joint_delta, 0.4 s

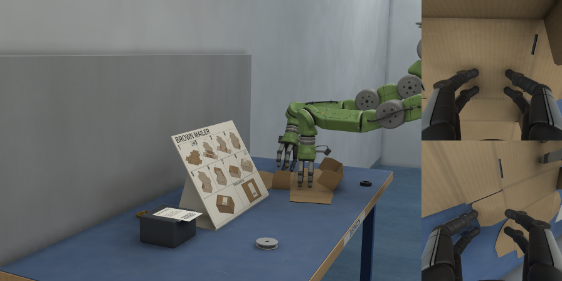R joints 10 25 33 27 58 -99 -57, 635 -176 869, 13 45 -88, 23 85 47, 46, tips 18 -31 146, 18 31 146, -18 31 146, -18 -31 147. L joints -20 9 49 33 35 -110 -36, 543 27 858, 1 0 -100, 2 100 0, 46, tips 19 31 146, 18 -31 146, -18 -32 147, -18 31 147. Torso joints 780. Base. Camera 497 2014 1350, 20 -96 -17, -98 -21 0

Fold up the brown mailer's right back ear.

R568545425460666509380501t501500500i500500500m500500500r500500500 L501508476493488521490505t500500500i500495503m500501500r500496501 T499 B500500500
